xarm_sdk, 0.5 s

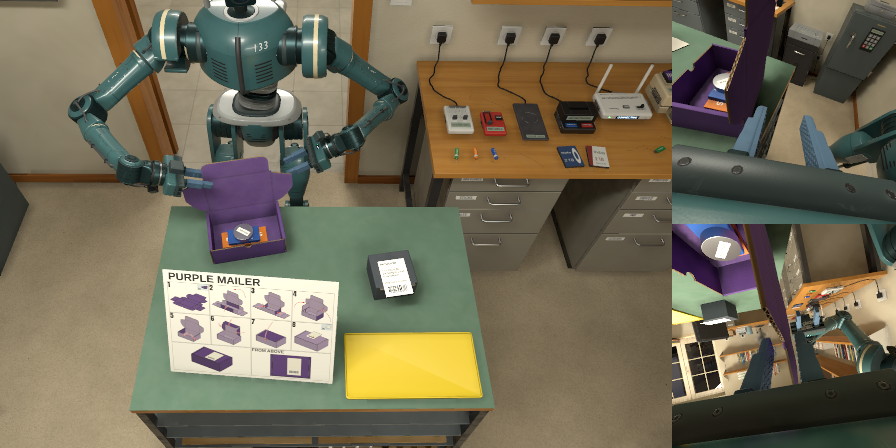R 435 -75 1091, -23 88 -43, -97 -26 -1, 26. L 320 143 1034, 22 -89 -40, -97 -24 0, 40. Base. Camera 1428 280 2269, -59 1 -81, -2 100 2
right.set_servo_cartesian([434.7, -74.8, 1091.2, -179.3, 64.8, -74.6])
right.set_gripper_position(198)
left.set_servo_cartesian([320.1, 143.3, 1033.6, 179.8, -66.1, -76.0])
left.set_gripper_position(309)
base.move(0.0, 0.0, 0.0)

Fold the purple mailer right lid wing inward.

right.set_servo_cartesian([428.5, -54.2, 1081.6, -178.7, 65.1, -74.2])
left.set_servo_cartesian([326.5, 133.9, 1031.3, 179.7, -66.1, -75.3])
base.move(-0.1, 0.2, 0.0)
